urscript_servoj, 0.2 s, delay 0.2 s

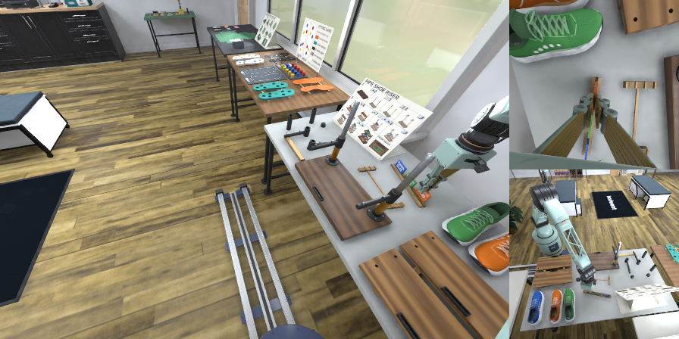R joints 2 47 92 -1 40 -39, 878 -33 71, 0 -1 -100, -61 79 -1, 4. Torso joints 23. Base. Head 37 48. Camera 42 258 731, 53 41 -74, 61 -80 0
servoj([0.0356, 0.8283, 1.6065, -0.0115, 0.7061, -0.6813])
rq_move(249)
set_torso([0.023])
set_base([0.000, 0.000, 0.0000])
set_head([0.6508, 0.8364])

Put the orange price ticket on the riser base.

servoj([-0.0262, 0.7580, 1.6763, -0.0068, 0.7143, -0.6408])
rq_move(255)
set_base([0.000, 0.000, 0.0004])
set_head([0.6493, 0.8365])
